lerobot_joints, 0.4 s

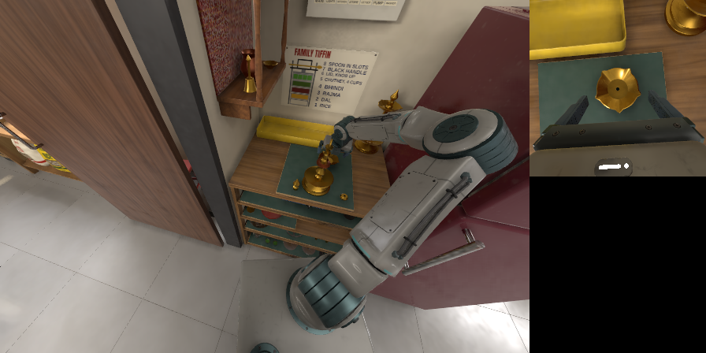R joints 58 46 54 102 -67 37 -131, 631 -202 89, 40 -13 -91, -31 -95 0, 110. Torso joints 523. Base. Camera 1 147 670, 65 -2 -76, -4 -100 0
{"j1.pos": 57.7, "j2.pos": 45.5, "j3.pos": 54.3, "j4.pos": 102.3, "j5.pos": -66.8, "j6.pos": 37.1, "j7.pos": -131.1, "grip.pos": 100, "t1.pos": 523.1, "forward.pos": 0.0, "left.pos": 0.0, "turn_left.pos": 0.0}

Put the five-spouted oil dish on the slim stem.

{"j1.pos": 57.3, "j2.pos": 45.8, "j3.pos": 53.9, "j4.pos": 102.2, "j5.pos": -67.2, "j6.pos": 36.9, "j7.pos": -130.7, "grip.pos": 100, "t1.pos": 523.1, "forward.pos": 0.0, "left.pos": 0.0, "turn_left.pos": 0.0}
